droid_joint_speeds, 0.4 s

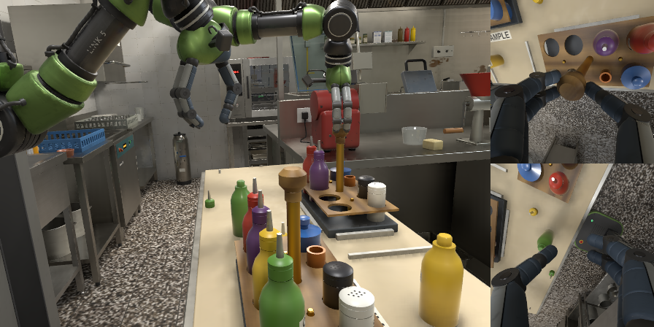R joints 7 -5 140 22 -100 155, 416 -221 1183, 0 0 -100, -88 -47 0, 38, tips 0 -28 145, 12 27 147, -12 26 146. L joints -22 58 31 -22 -92 -82, 716 -34 1122, -6 -30 -95, 22 93 -31, 29, tips 0 23 144, 12 -22 146, -12 -22 146. Torso joints 827. Base. Camera 415 -814 1238, 9 97 -23, 99 -11 -5

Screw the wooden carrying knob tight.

[0.00, 0.00, 0.01, 0.00, 0.00, 0.00, 0.70, 0.000, 0.000, 0.000, 0.000, 0.000, 0.000, 0.000, 0.000, 0.000, -0.01, 0.02, -0.03, 0.43, 0.72, -2.16, 0.89, 0.000, 0.000, 0.000, 0.000, 0.000, 0.000, 0.000, 0.000, 0.000, 0.000, 0.000, 0.000, 0.000]
